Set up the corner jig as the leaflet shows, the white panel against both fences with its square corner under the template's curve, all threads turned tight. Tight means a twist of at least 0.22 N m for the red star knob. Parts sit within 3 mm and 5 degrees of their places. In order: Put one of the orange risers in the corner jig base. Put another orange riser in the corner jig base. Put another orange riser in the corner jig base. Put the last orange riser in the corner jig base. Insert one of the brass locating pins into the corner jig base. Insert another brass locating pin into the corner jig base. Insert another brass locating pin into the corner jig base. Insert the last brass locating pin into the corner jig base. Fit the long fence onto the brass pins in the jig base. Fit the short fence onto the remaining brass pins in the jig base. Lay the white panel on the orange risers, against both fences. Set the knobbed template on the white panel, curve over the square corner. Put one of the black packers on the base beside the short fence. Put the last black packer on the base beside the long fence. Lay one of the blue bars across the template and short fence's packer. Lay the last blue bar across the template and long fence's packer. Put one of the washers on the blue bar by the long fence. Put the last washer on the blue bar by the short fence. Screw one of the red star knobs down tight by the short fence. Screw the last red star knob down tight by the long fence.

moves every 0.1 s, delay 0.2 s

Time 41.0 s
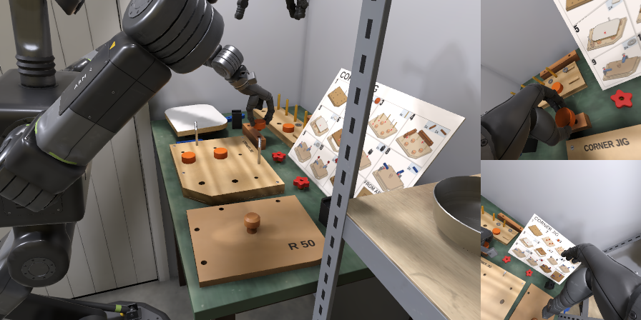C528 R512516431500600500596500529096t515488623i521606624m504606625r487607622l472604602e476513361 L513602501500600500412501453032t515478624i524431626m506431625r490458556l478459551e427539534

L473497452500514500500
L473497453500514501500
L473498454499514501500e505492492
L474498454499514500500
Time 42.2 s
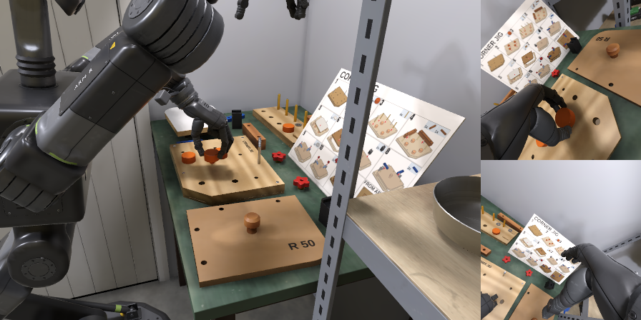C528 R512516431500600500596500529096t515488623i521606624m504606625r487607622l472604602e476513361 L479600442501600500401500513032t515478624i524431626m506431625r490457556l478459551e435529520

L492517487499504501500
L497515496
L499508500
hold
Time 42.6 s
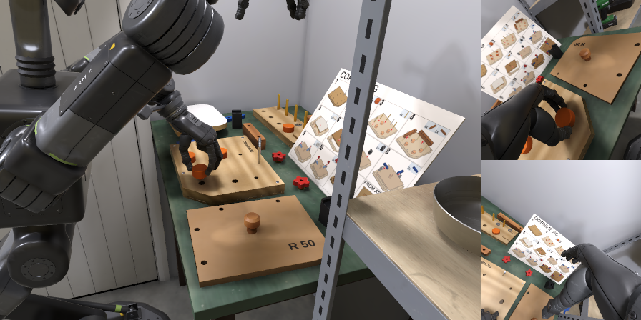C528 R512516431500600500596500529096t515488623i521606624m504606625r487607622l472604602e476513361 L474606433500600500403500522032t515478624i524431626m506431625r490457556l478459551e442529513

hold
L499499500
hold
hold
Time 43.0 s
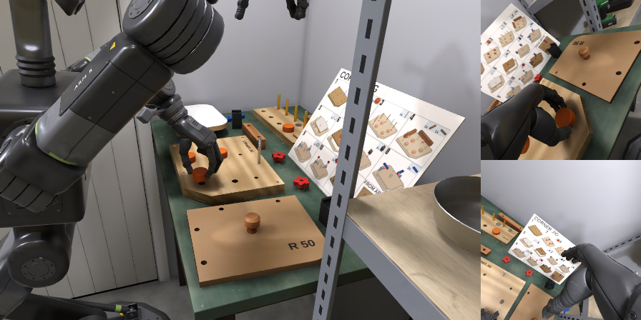C528 R512516431500600500596500529096t515488623i521606624m504606625r487607622l472604602e476513361 L474607433500600500403500522032t515478624i524431626m506431625r490457556l478459551e443531513

L499500501
hold
hold
L499499500
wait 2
L500499501
L501499501499500501500
L501500501
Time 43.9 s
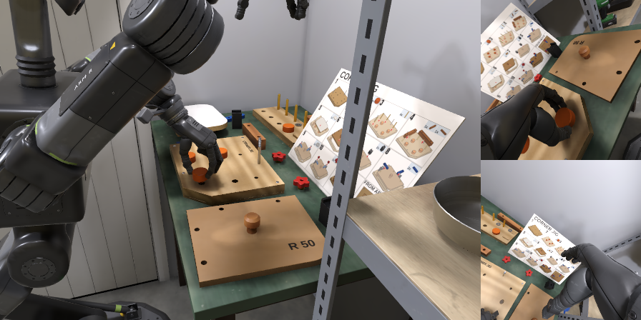C528 R512516431500600500596500529096t515488623i521606624m504606625r487607622l472604602e476513361 L474608433500600500403500522032t515478624i524431626m506431625r490457556l478459551e443531513

L500502501
L500503500
L499504500t503478495m499509498
L499504500
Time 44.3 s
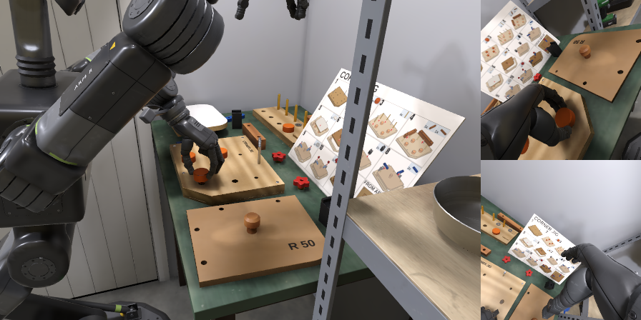C528 R512516431500600500596500529096t515488623i521606624m504606625r487607622l472604602e476513361 L474608434499600499403499522032t515478624i524431626m506431625r490457556l478459551e443532514

L499503500500500500500
L499503499
L499504499
L499504500
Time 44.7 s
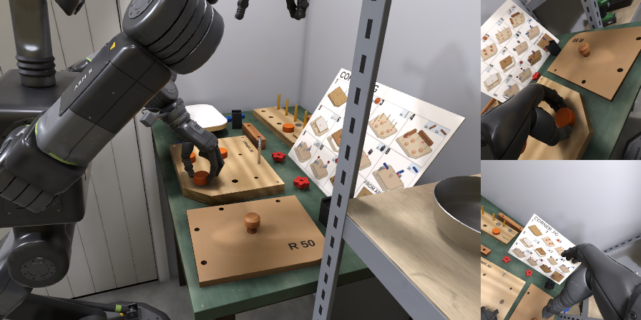C528 R512516431500600500596500529096t515488623i521606624m504606625r487607622l472604602e476513361 L474610434499600499403499522032t515478624i524431626m505431626r490457556l478459551e444533514

L499504500
L499503500
L499499500
hold
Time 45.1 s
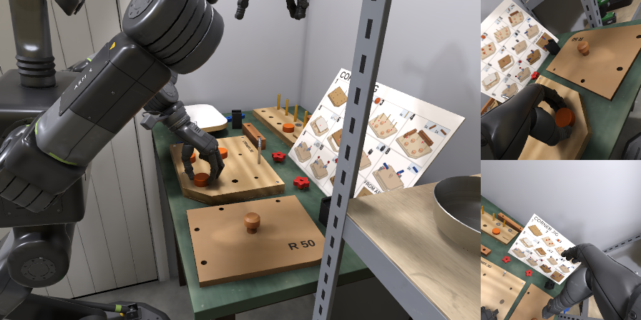C528 R512516431500600500596500529096t515488623i521606624m504606625r487607622l472604602e476513361 L474612434499600499403499522032t515478624i524431626m505431626r490457556l478459551e444535514

hold
hold
hold
hold
L499499500t501482495i499511497m500508497
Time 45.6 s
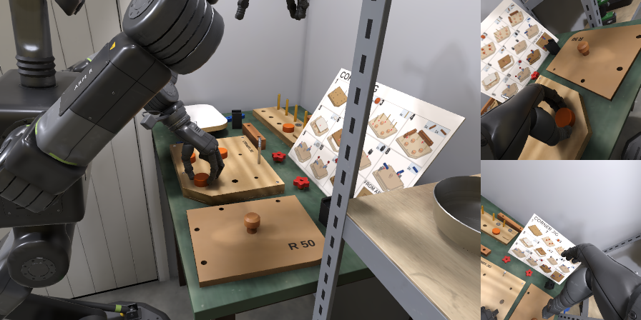C528 R512516431500600500596500529096t515488623i521606624m504606625r487607622l472604602e476513361 L474612434498600499403499522032t515478624i524431626m505431626r490457556l478459551e444535514

L499498500t500492499i500504499m500503499
Lt500501500i500499500m500499500
hold
Lt500501500i499498500m500498500
L499497500t500502500i500498500m500498500
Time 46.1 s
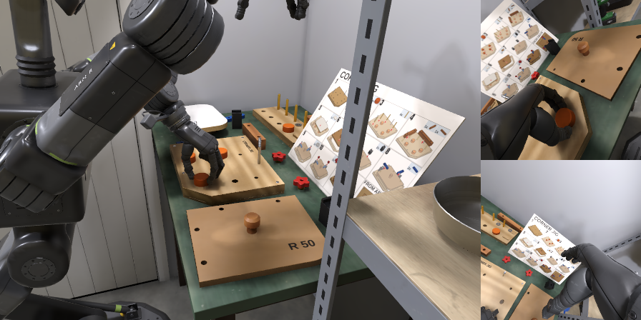C528 R512516431500600500596500529096t515488623i521606624m504606625r487607622l472604602e476513361 L474611434498600499403499522034t515479625i524430626m505430626r490457556l478459551e444534514

L499486500t500504500i500495500m500495500
L500472501t500509500i500490500m500490500r500501502l501502503
L504461505500498500500t500512500i500487500m501486500r500502506l501502505
L508458512500495500500t500508500r500501504l500501504
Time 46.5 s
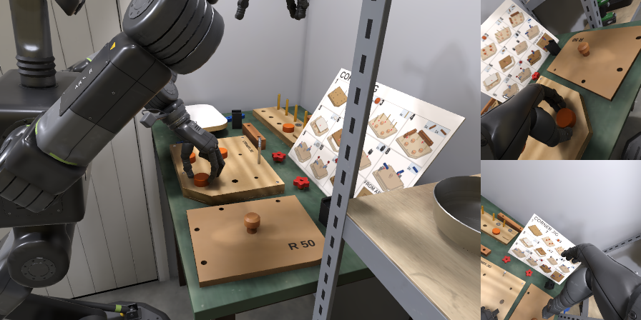C528 R512516431500600500596500529096t515488623i521606624m504606625r487607622l472604602e476513361 L474609434498600499403499522040t515482625i524427626m505427626r490457556l478459551e443533514

L517468524500491500500r500502506l500500502e479488514
L525480535500488500500r500501505l500500502e481496516
L530490542500485500500e486503515
L531496544501484500500r500500502l500500502
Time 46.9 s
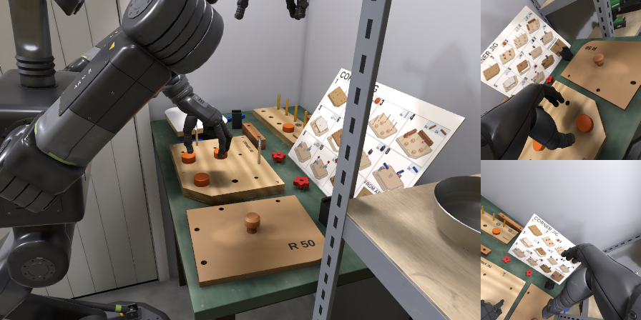C528 R512516431500600500596500529096t515488623i521606624m504606625r487607622l472604602e476513361 L479594439499600499401499515063t515492625i524414626m506414626r490459561l478460556e435527519

L532498544501484500500m500501500l500500502
L531499542501485500500
L531500543501485499500e496505507
L531499543501485499500l501500501
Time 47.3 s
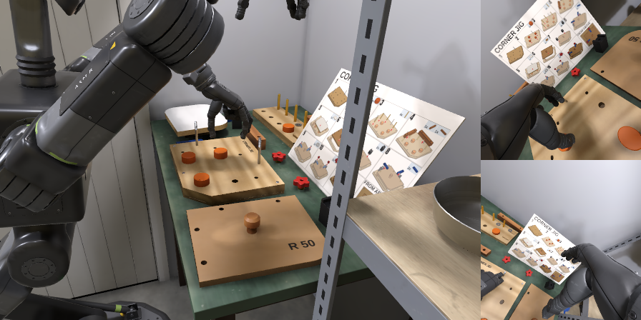C528 R512516431500600500596500529096t515488623i521606624m504606625r487607622l472604602e476513361 L493591458498600499400498493064t515493625i524414626m506413626r490460566l478461558e430529525

L531498543501484499500
L531499542500484499500
L531499543500484499500
L531499543501484500500e509504495
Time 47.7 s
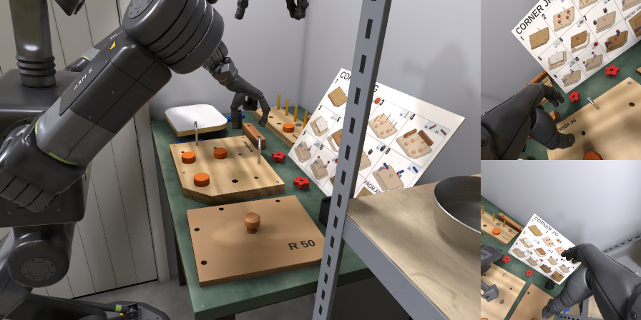C528 R512516431500600500596500529096t515488623i521606624m504606625r487607622l472604602e476513361 L507591476499600499405499470063t515493625i524414626m506414626r490460566l479461559e430532527

L531499542501484500500e511504493
L531498541501485499500e513506492
L531499542501485499500e516508490
L531500542501485499500e518509487
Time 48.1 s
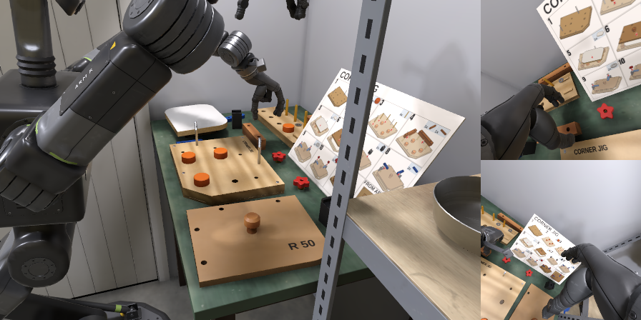C528 R512516431500600500596500529096t515488623i521606624m504606625r487607622l472604602e476513361 L521592495499600499415498448063t515493625i524414626m506414626r490460566l479461559e433535526

L530503541501485499500
L528509537501486499500
L520519526501490499500
L510528513501494499500
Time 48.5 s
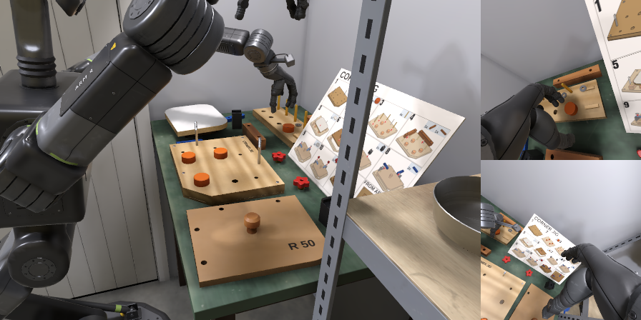C528 R512516431500600500596500529096t515488623i521606624m504606625r487607622l472604602e476514361 L535592514499600499428499430063t515493625i524414626m506414626r490460566l479461559e441539521

L503527504
L500519500
L499509499
L499503499
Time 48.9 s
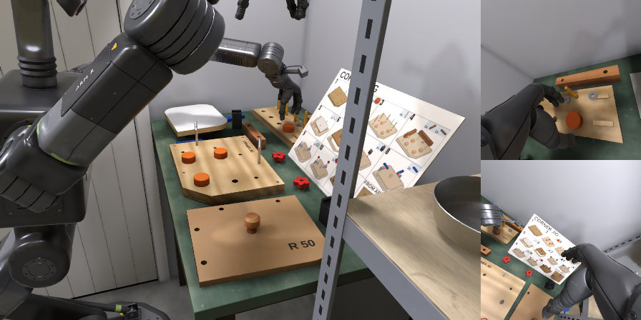C528 R512516431500600500596500529096t515488623i521606624m504606625r487607622l472604602e476513361 L541603522500600500436500423063t515493625i524414626m506414626r490460566l479461559e447546518

hold
hold
hold
hold
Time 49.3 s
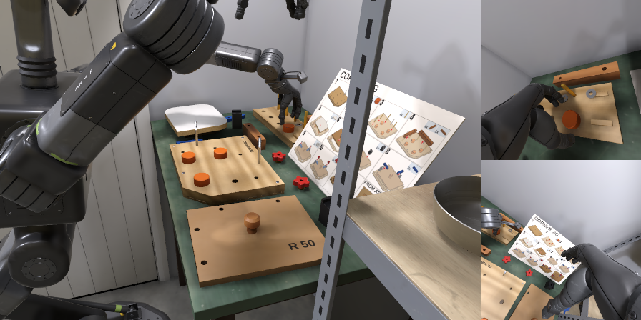C528 R512516431500600500596500529096t515488623i521606624m504606625r487607622l472604602e476513361 L541606522500600500436500423063t515493625i524414626m506414626r490460566l479461559e447548519

L499498498
hold
hold
L499498499
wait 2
L499506499t500496500i500504500m500505500
L499514500e502505499
